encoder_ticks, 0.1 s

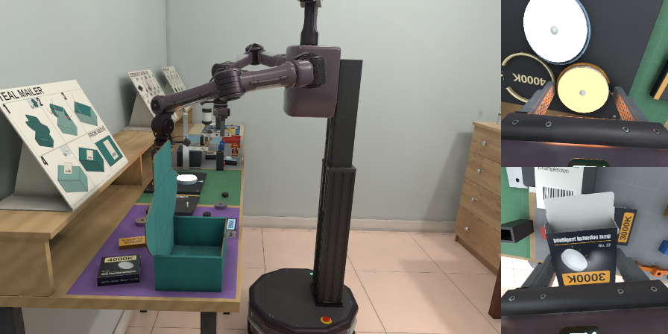R joints 109 54 -120 117 -73 4 134, 419 -237 146, -1 0 -100, 28 -96 0, 88. L joints 81 21 -104 52 -69 7 126, 605 179 39, 0 -8 -100, -5 100 -8, 89. Torso joints 810. Base. Camera 311 1614 504, -2 -96 -28, -100 1 3
3292,2663,688,3374,1220,2095,3575,88,2972,2291,870,2640,1262,2132,3476,89,810,0,0,2048

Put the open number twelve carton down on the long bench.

3281,2643,676,3261,1233,2117,3486,84,2998,2306,873,2672,1241,2136,3491,89,811,0,0,2048
